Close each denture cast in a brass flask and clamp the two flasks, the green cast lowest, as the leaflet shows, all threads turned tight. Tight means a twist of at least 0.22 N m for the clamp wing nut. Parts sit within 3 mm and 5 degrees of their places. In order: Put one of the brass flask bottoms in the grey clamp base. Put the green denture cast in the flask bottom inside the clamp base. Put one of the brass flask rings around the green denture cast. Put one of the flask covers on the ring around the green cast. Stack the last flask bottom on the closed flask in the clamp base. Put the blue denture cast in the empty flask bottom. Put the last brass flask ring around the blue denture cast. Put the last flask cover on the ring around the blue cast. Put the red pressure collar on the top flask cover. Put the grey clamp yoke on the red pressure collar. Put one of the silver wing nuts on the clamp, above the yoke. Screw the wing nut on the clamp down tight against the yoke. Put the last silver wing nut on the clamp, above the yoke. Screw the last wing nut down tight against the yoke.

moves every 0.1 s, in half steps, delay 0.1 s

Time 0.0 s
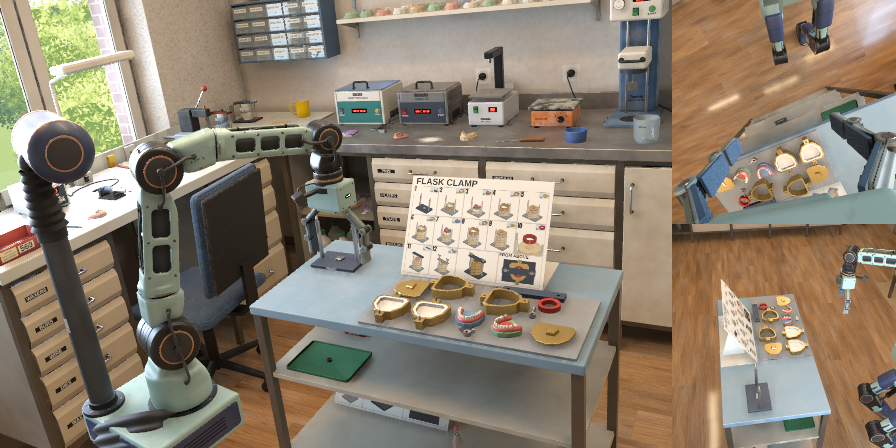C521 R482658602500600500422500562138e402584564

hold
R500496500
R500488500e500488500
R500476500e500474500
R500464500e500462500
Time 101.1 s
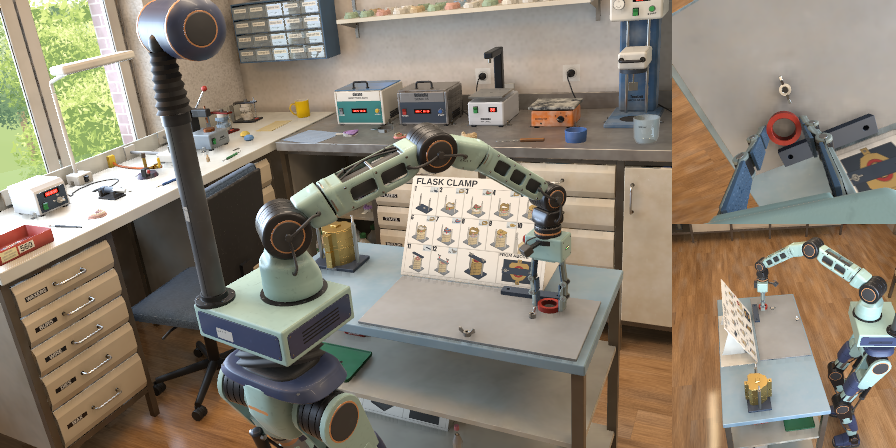C521 R608719634500600500422500563055e538603606

R485438514500498500500
R463422528498494501500
R439416550498490501500
R419428564499486503500
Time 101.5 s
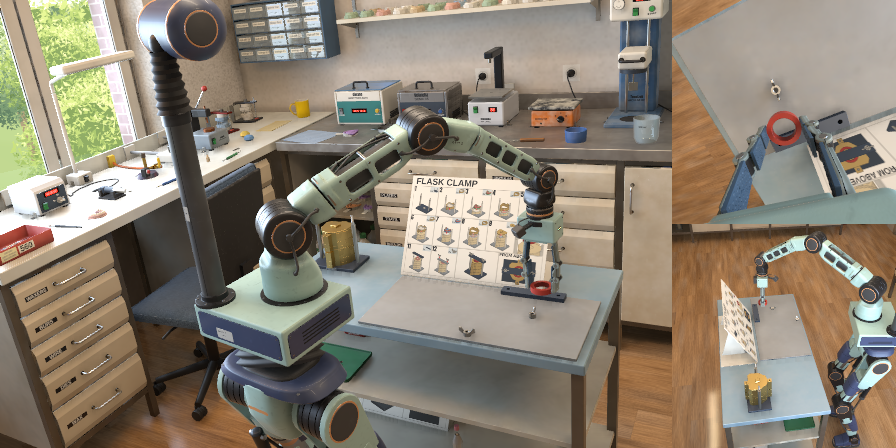C521 R603705639501600500420501560055e534593607

R409442574501480502500
R406452576501478502500
R404458577498476501500
R403462580498476501500
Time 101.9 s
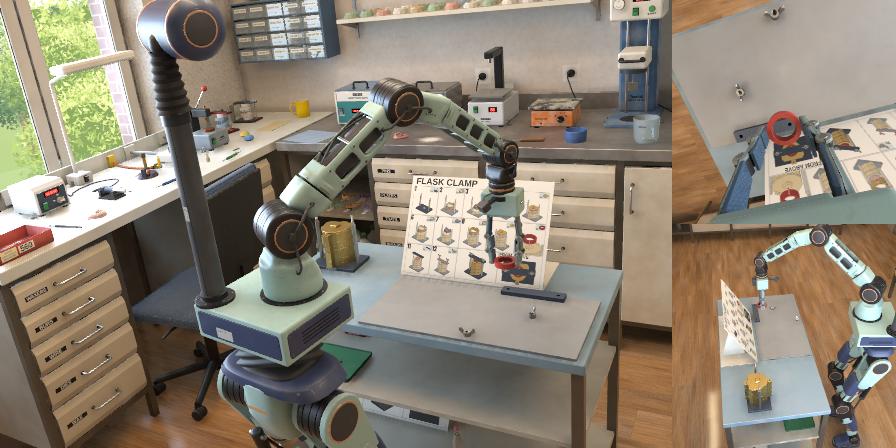C521 R583693655501600500412501548055e523577612

R403466580498476501500
R402468578501476502500
R399472580501474502500
R400474582501474502500e462482522
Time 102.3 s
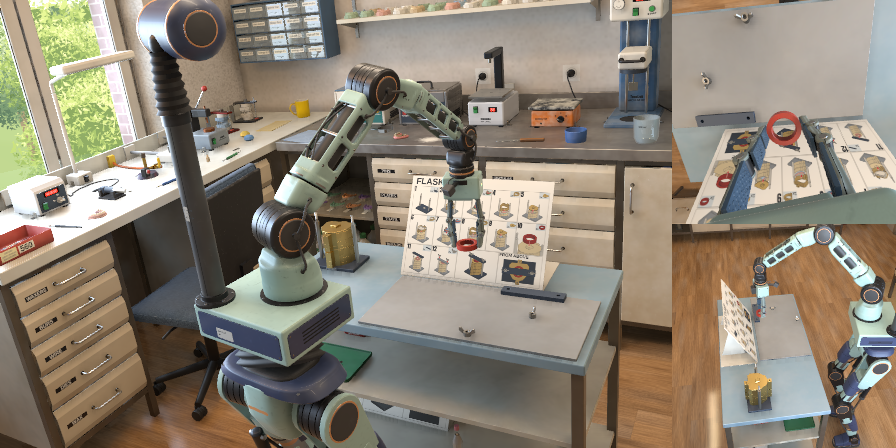C521 R561686673501600500405501530055e511569618

R400474582498476501500e466488525
R401474581498476501500e463490528
R400476582501476502500
R398478583501476502500
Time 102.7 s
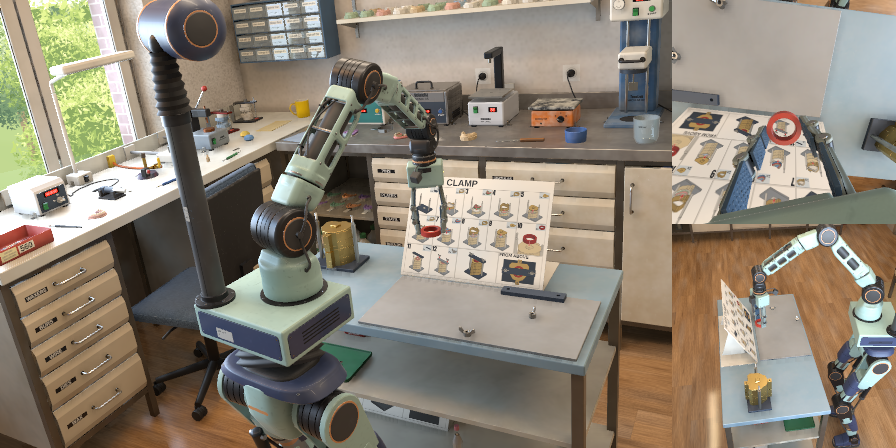C521 R539680690501600499401501512055e503565624

R398480583500474500500
R396480584500474500500
R401480584500476500500
R400480582501476502500
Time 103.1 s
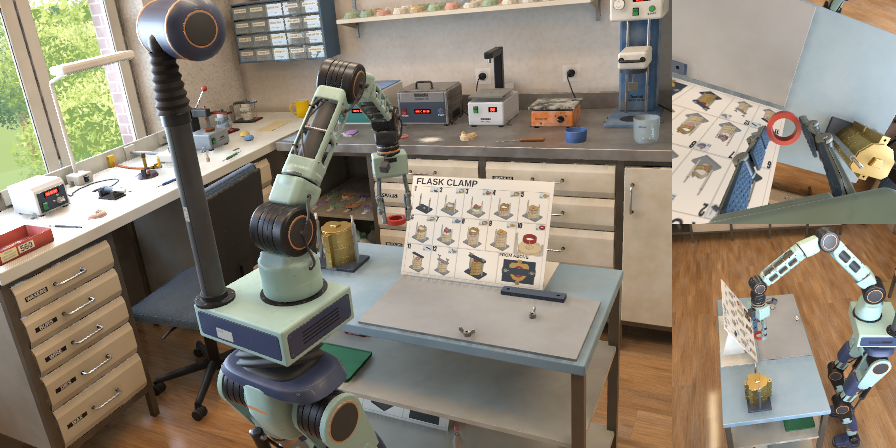C521 R517676708501600499400501493055e495566632

R400482582501476502500
R398484583503474501500
R398486583502476499500
R400488582502480499500
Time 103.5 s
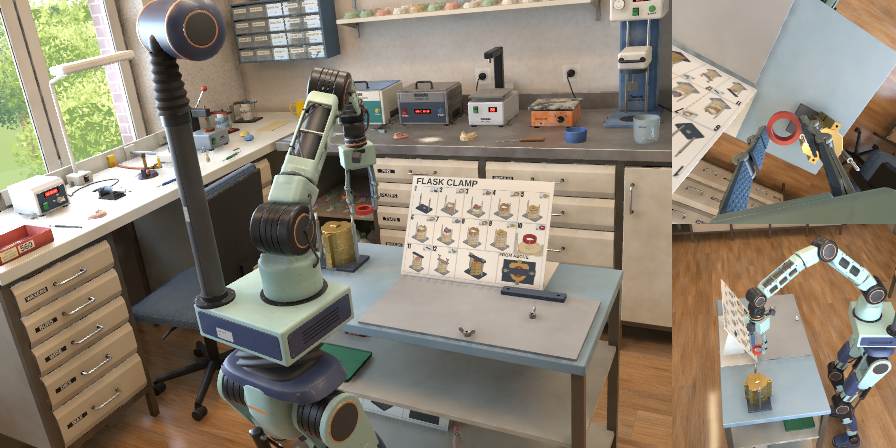C521 R495672727500600500403500474055e487571643

R407494578500486500500
R418502566501492502500
R442510548
R470514524
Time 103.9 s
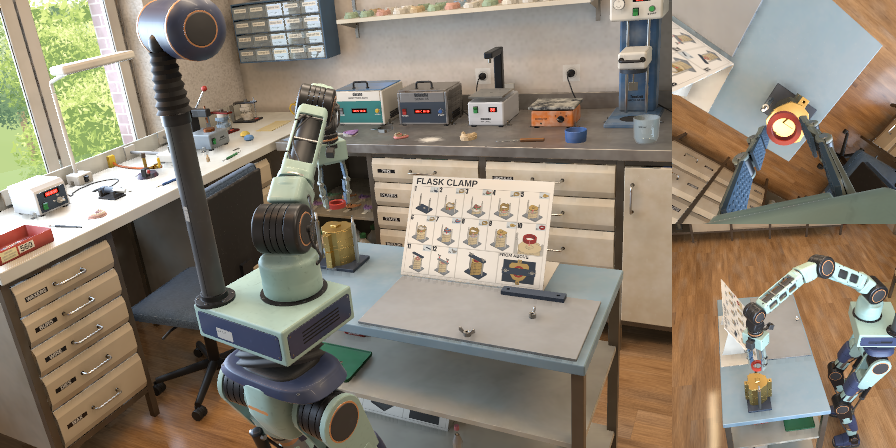C521 R475672742500600499406500466055e477582656

R490508511
R498502504
hold
hold
hold
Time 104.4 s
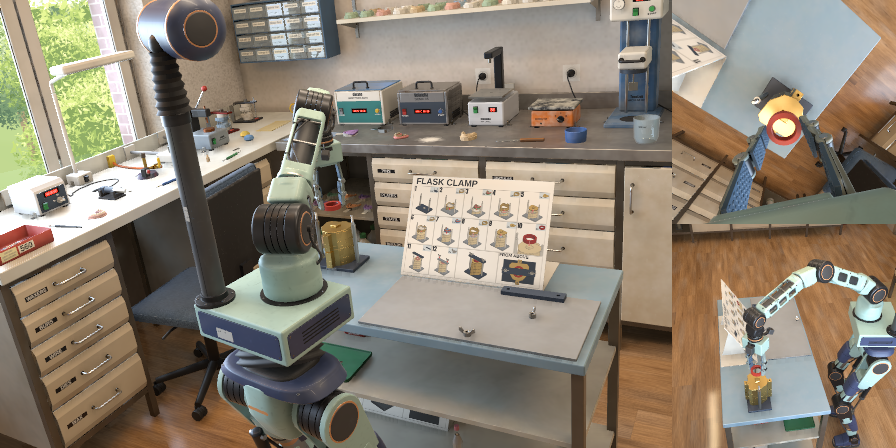C521 R473673744500600500406500466055e475585658

hold
R500498500499498498500
hold
R499500498500500500500
hold
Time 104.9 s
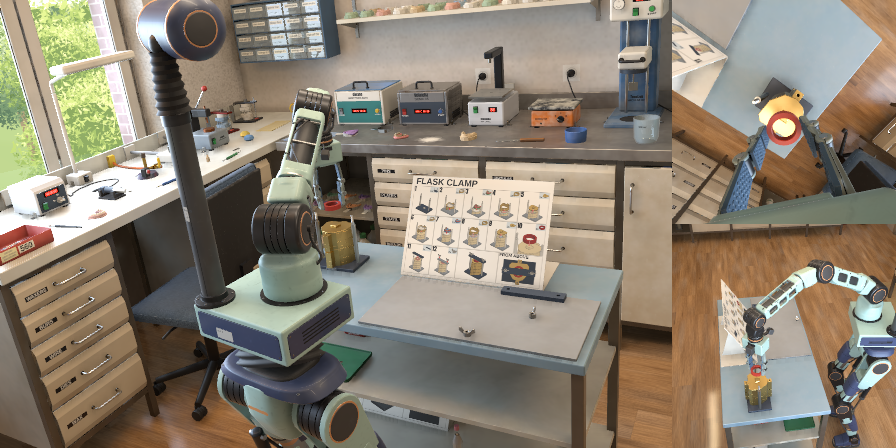C521 R473673744501600499406501465055e474585659

hold
R500510500
R502522499
R502540499
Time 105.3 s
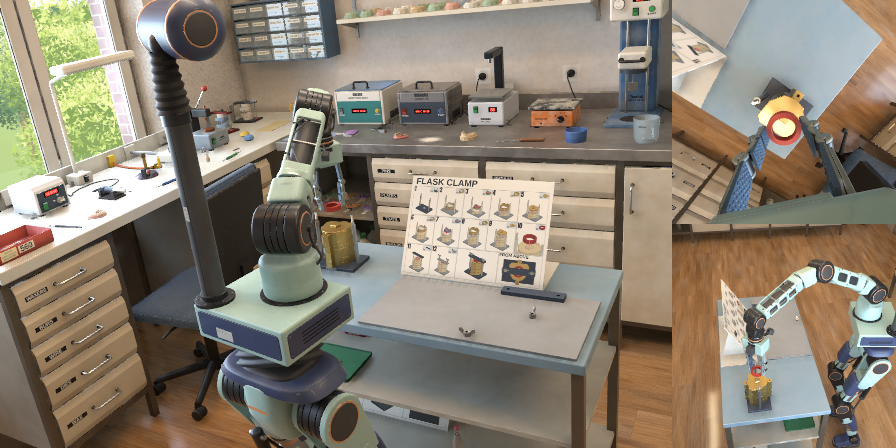C521 R473675744500600500406500465055e475585659

R502552499
R500550500
R500536500
R499524498
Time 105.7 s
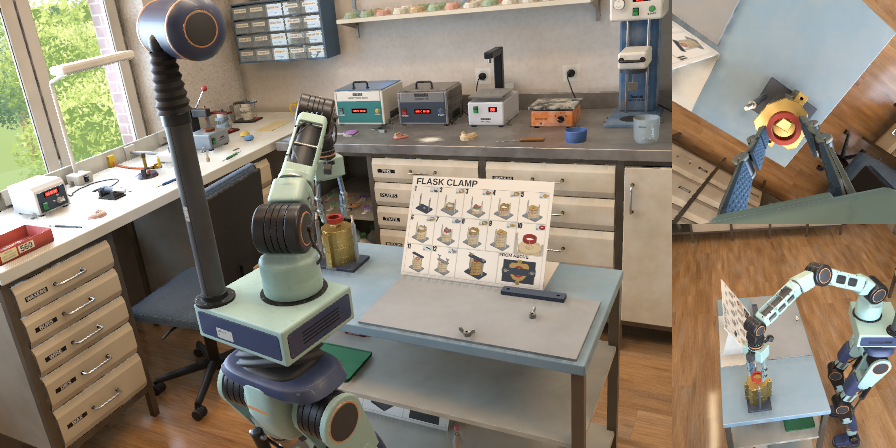C521 R473685744500600499406500465055e475588660

R499520498
R500518500
R500514500
R502508499
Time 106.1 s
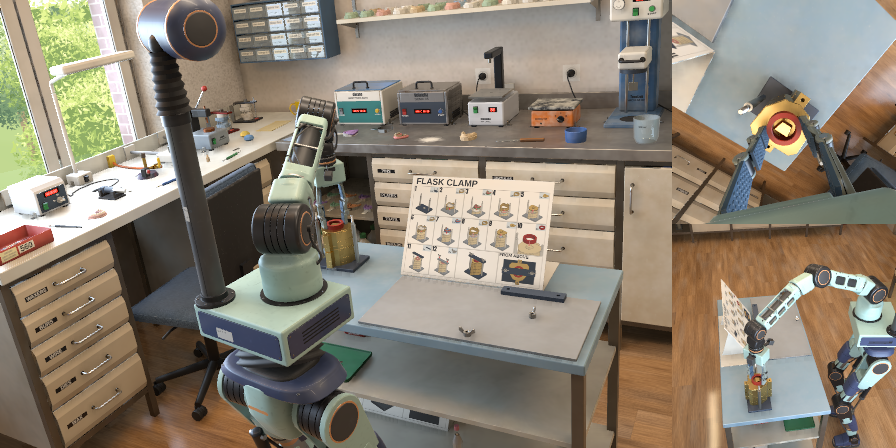C521 R473689744500600500406500465055e476590661

hold
R502508499500500500500
hold
R502508499500500500513
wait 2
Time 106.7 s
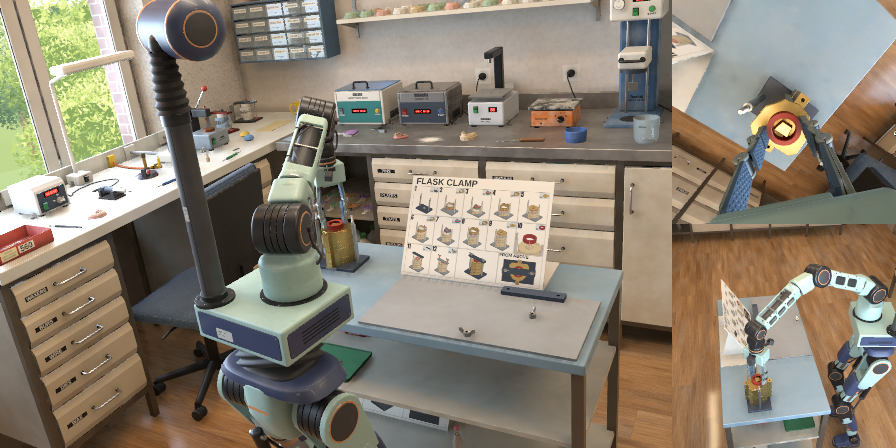C521 R473690744500600500406500465057e476590661

hold
hold
hold
R500486500
R502468499
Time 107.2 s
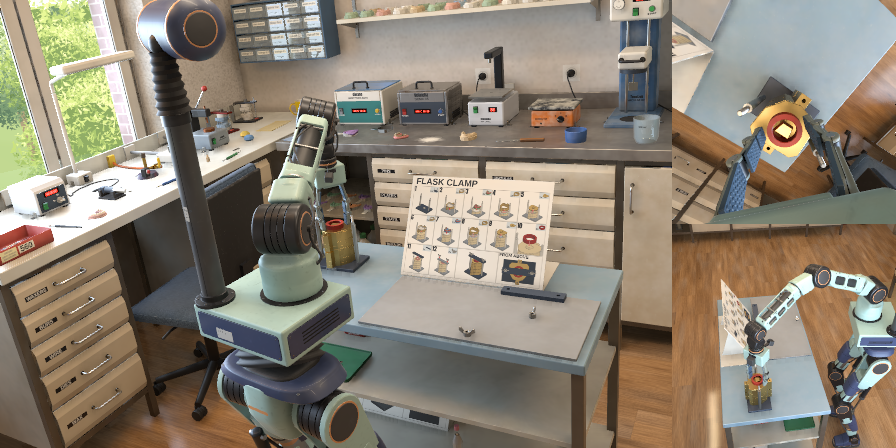C521 R473690744500600500406500465068e476590661

R513444490
R527426479500496500473
R550424463500492500500
R574438448498490501500e544448449
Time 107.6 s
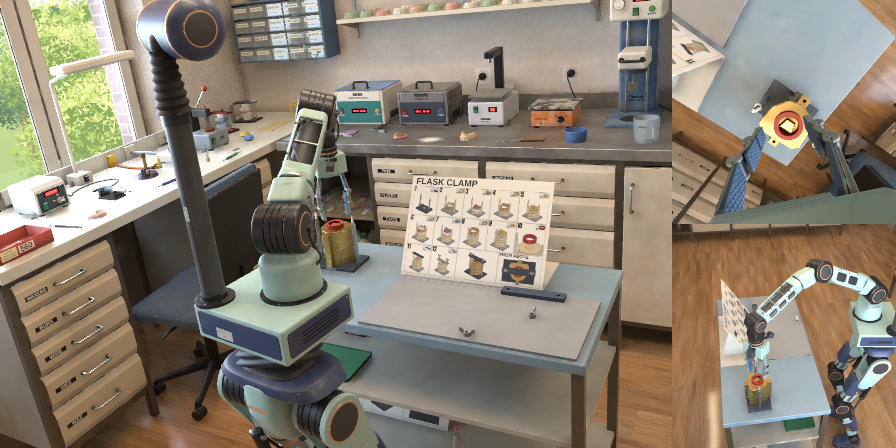C521 R476679742500600500407501464067e477584657

R591462437498488501500e554454443
R598482431498484501500
R600498430498482501500
R600510430500484500500
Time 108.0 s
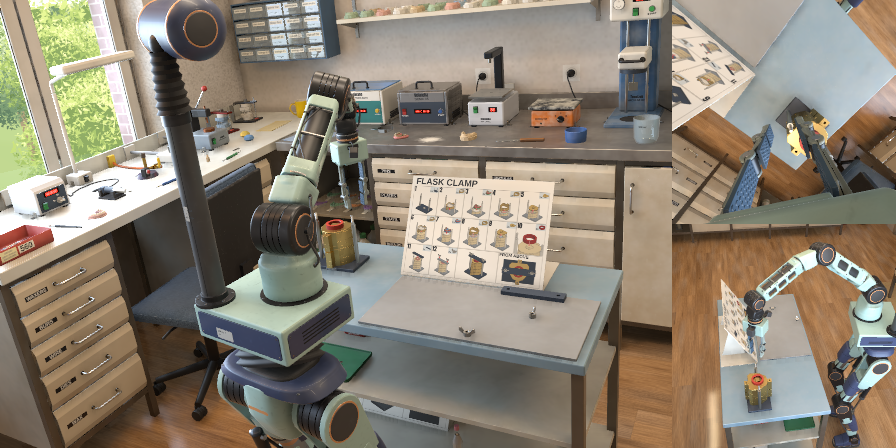C521 R495670729500600500410500455041e487573645

R602520429500484500500
R597524429498484501500
R598526431497484499500
R598530431499484498500
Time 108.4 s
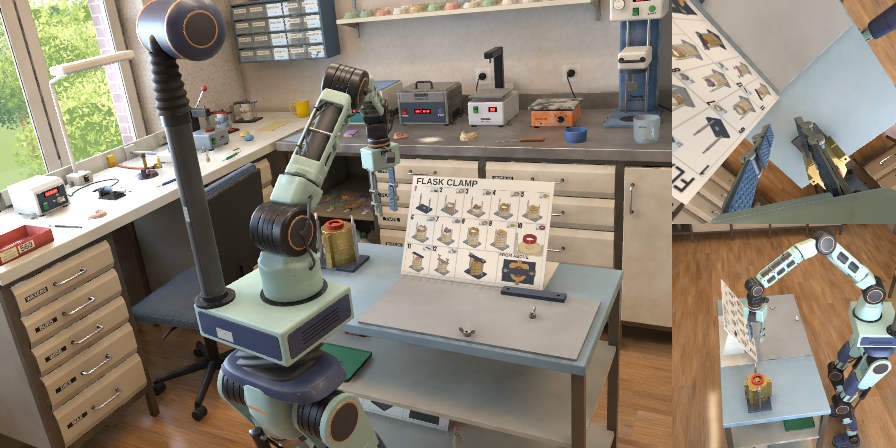C521 R516673714500600500417500445041e498569634

R597532432500482500500
R597532432500484500500
R597534432500484500500
R597534432500484500500
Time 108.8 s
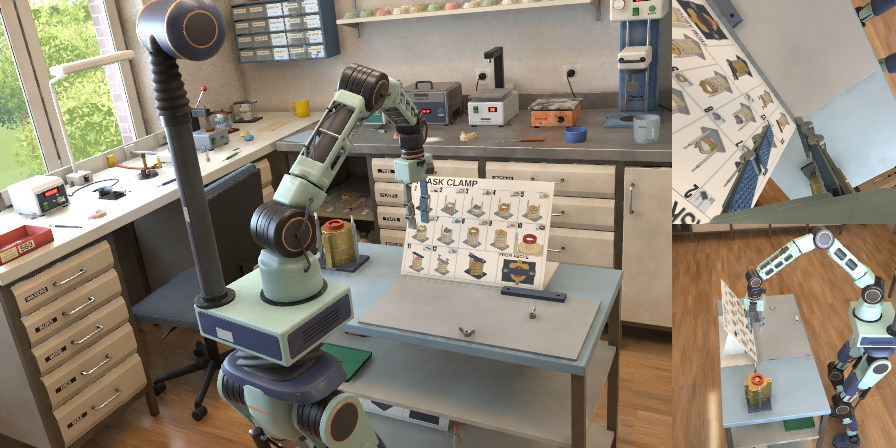C521 R538680698500600500424500434041e508570626

R597536432499484498500
R598538431499484498500
R597540432500482500500
R597540432500482500500
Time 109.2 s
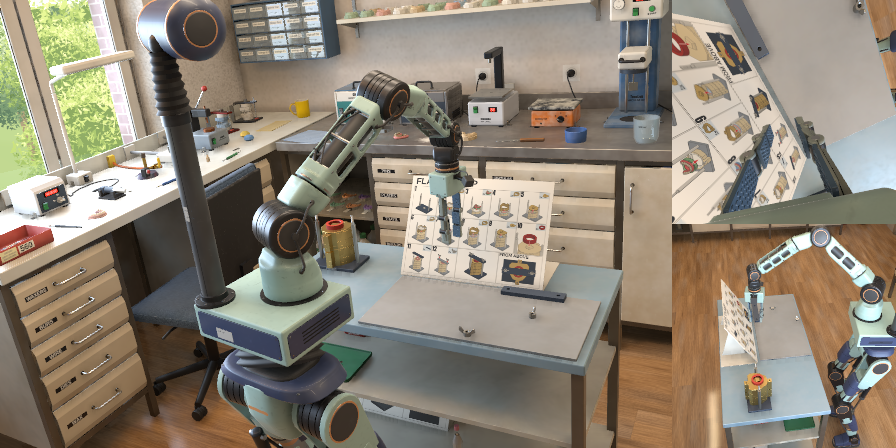C521 R559688684500600500433500426041e518575618

R595540433500484500500
R595542433501484497500
R596544434501486497500
R593544436499488498500e545562466
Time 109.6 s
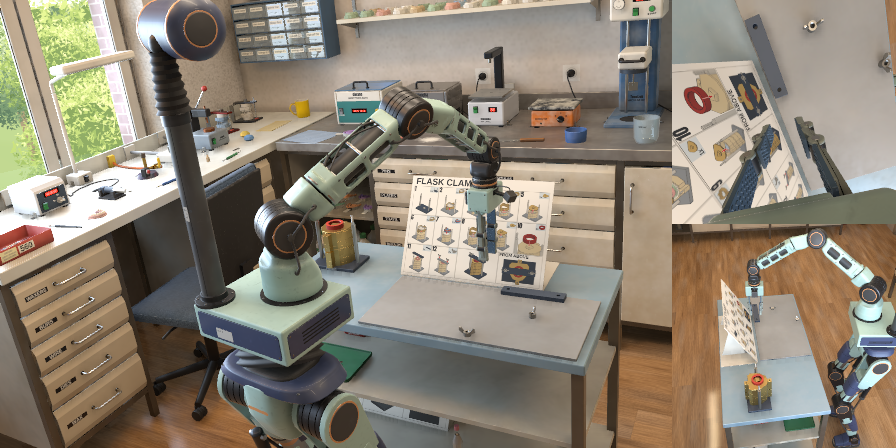C521 R580697669500600500443500417041e528585611

R584542442500490500500e539562472
R572536449e528554481
R550524463501498497500e520538486
R532516479e510524494
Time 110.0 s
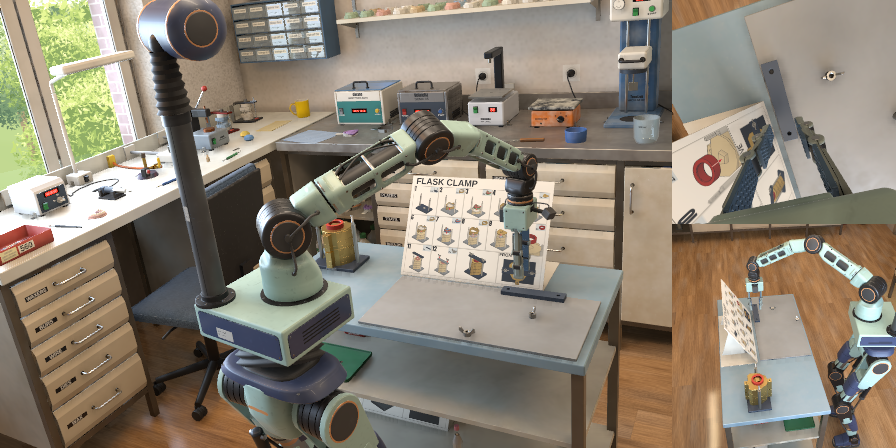C521 R598706656499600500449500414041e537598605

R516506491
hold
hold
hold
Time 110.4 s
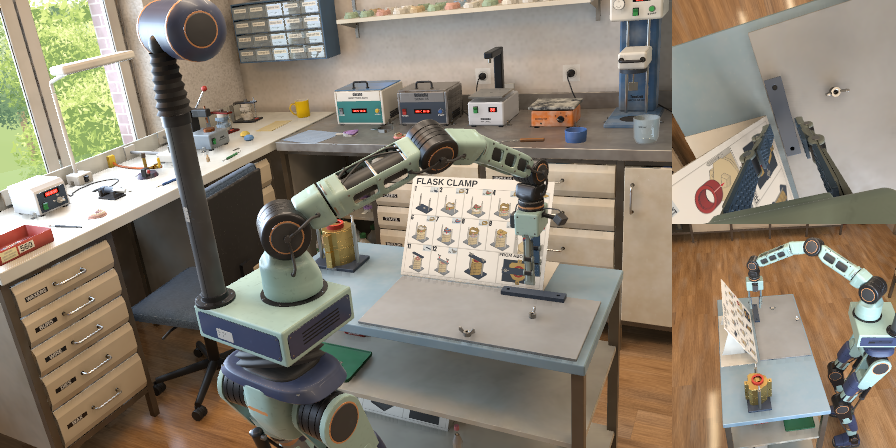C521 R603708653500600500450500413041e538602604

hold
hold
hold
R500512500
R500524500
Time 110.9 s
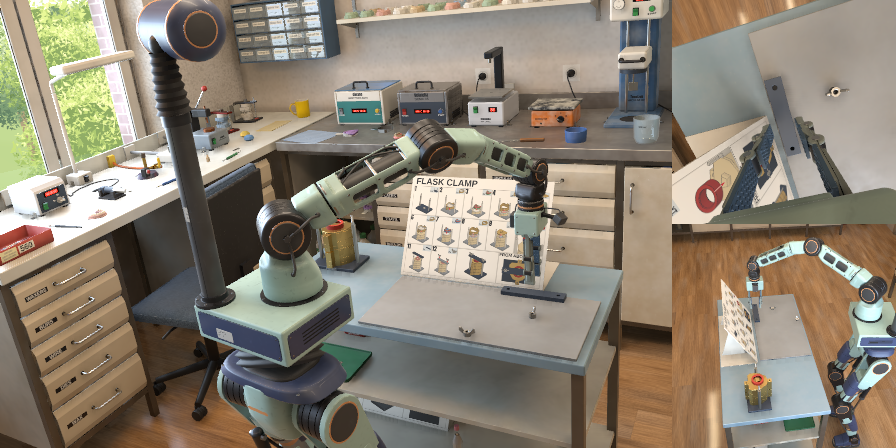C521 R603708653500600500450501414041e538602604

R500538500
R500544500
R500540500
R500530500
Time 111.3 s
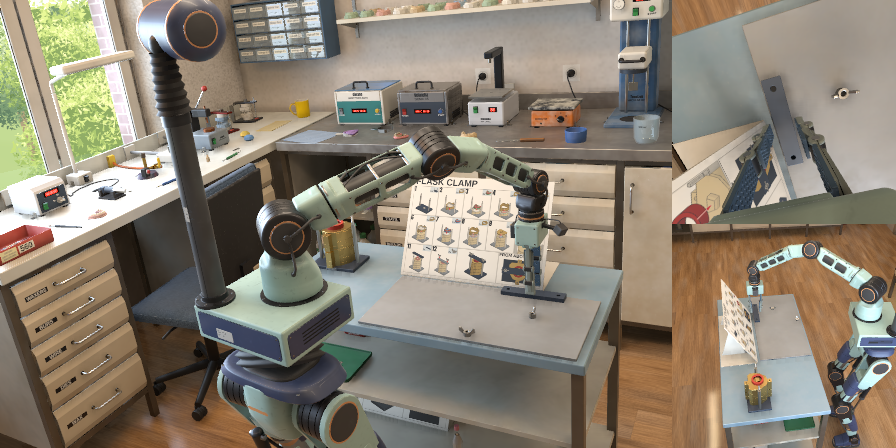C521 R603716653500600500450500414041e539606605

R500514500
R500504500
hold
hold
R500500500498500501481
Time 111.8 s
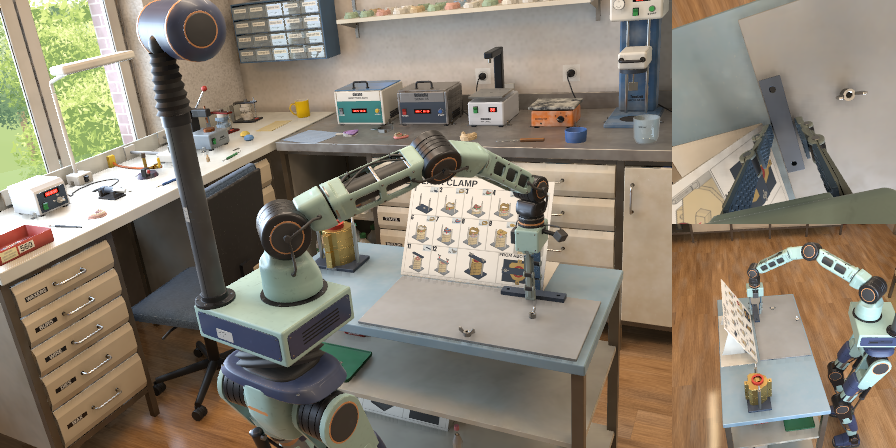C521 R603719653500600500450500414041e540608606

hold
R498500501500500500500
hold
R500500500
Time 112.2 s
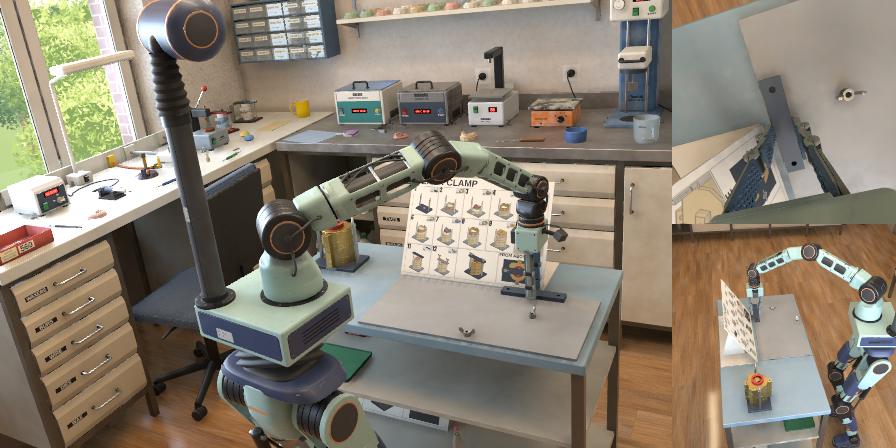C521 R603719653500600500450500414032e540609606

hold
hold
hold
R490492506
R477480516
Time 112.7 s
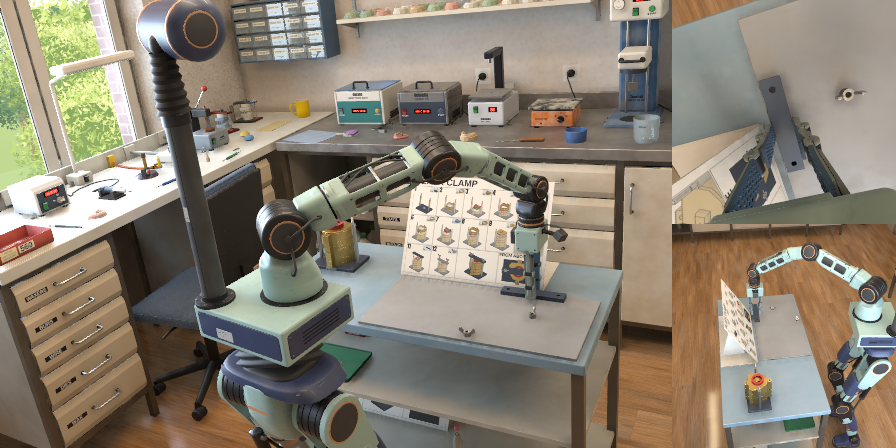C521 R603719653500600500450500414032e540609606

R455460531
R436442542
R421434551
R411432557
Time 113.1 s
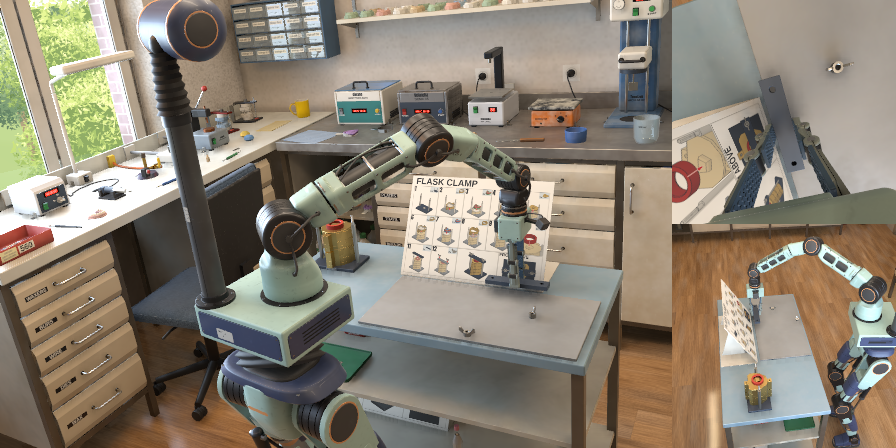C521 R592711660501600500450500414032e536599608

R405434560
R404438561
R404442561
R404444561
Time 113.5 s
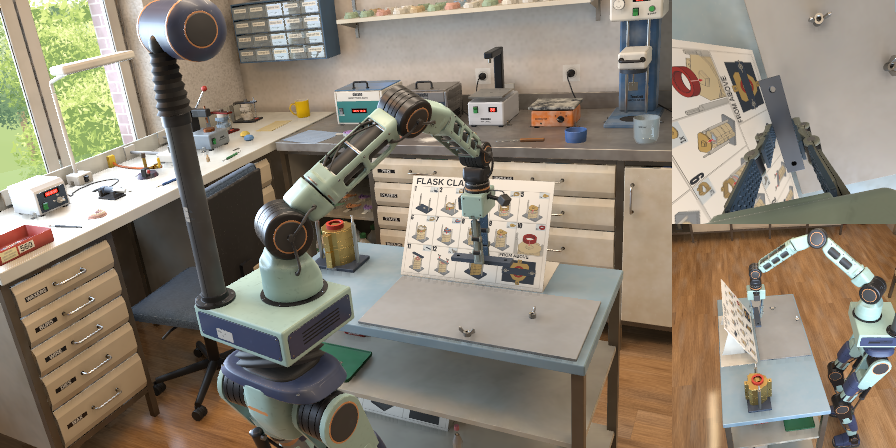C521 R571697673501600500450500414032e526583612

R402448562
R398450567
R400456566e460472526
R398456567
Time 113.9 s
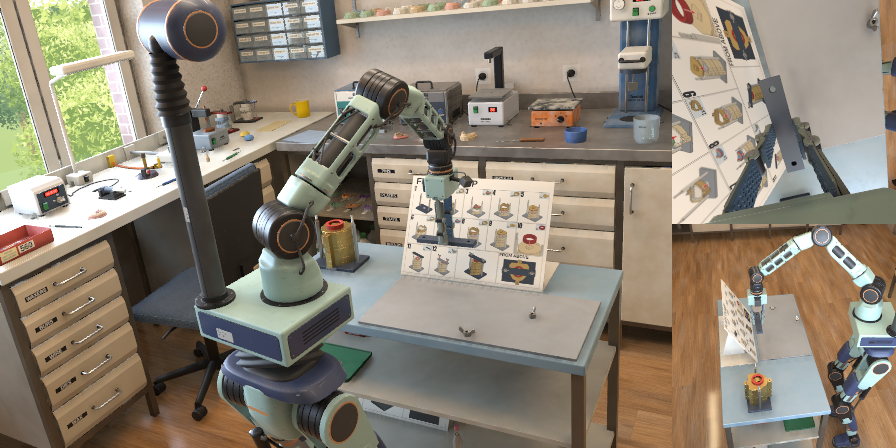C521 R549687687500600500450500414032e516573618

R399462564
R398464567
R398468567
R398470567
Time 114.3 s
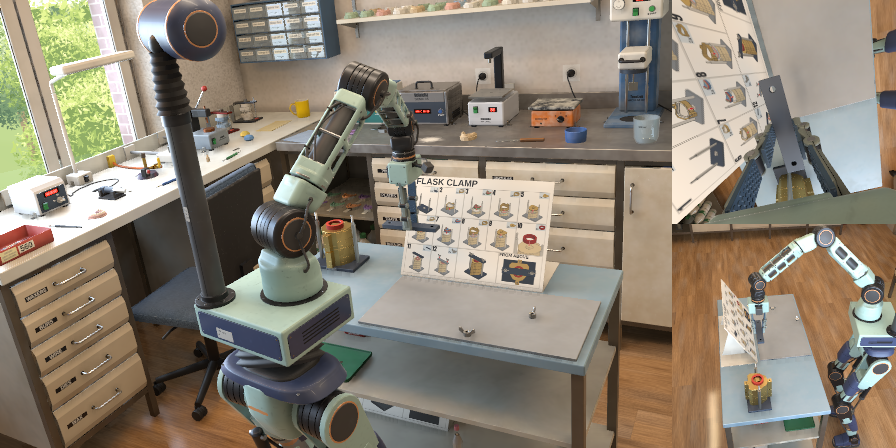C521 R527679702500600500450500414032e506569625

R393472567
R395476566
R396478568502500499500
R394480569
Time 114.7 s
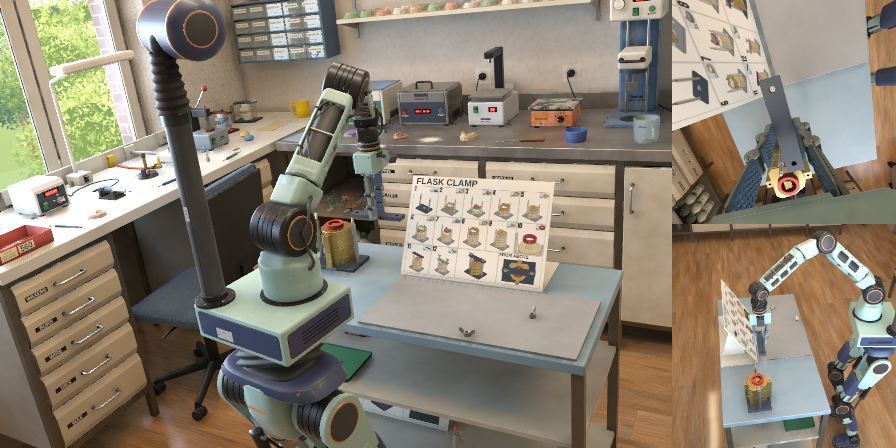C521 R504674716500600500450500414032e497569635

R393482567
R394486569
R405494563
R416502554
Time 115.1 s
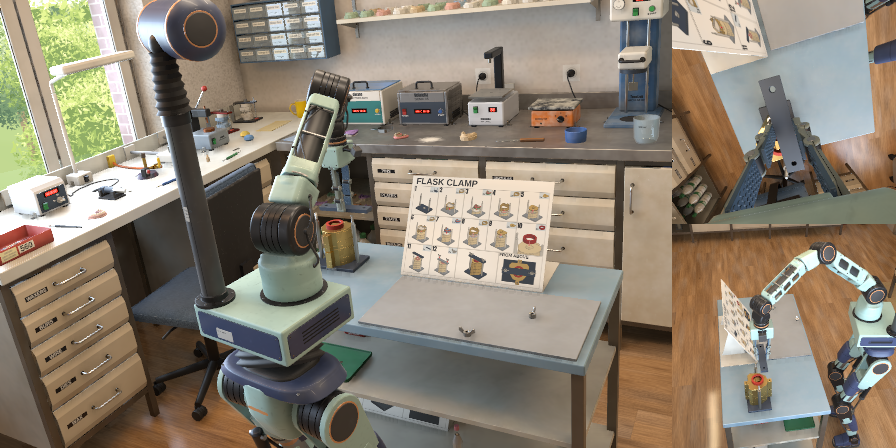C521 R481671731501600500450500414032e486573646

R444510535
R470514520
R491510508
hold
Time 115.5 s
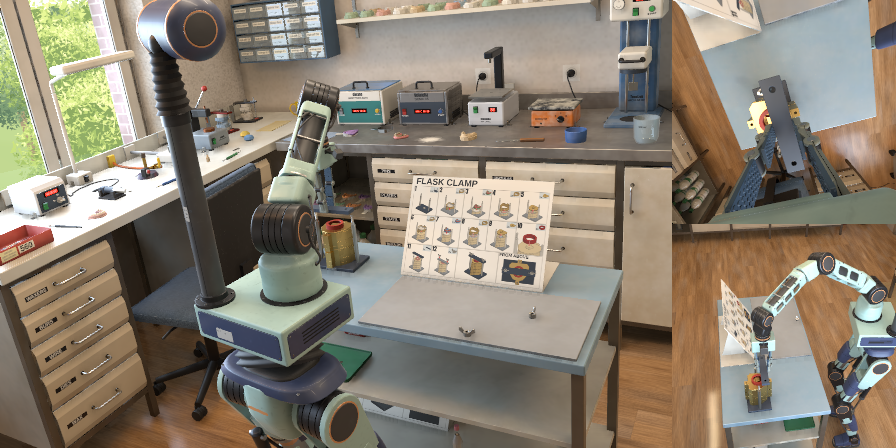C521 R470674738500600500450500414032e479580654

R502496499
hold
hold
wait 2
R503498505
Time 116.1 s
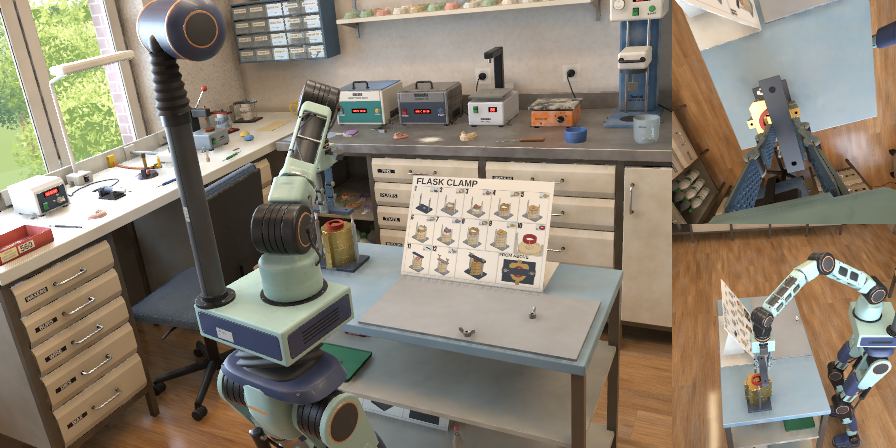C521 R470674738500600500450500414032e479580654

R506502510500498500500
R511508519
R515508526
R513508522
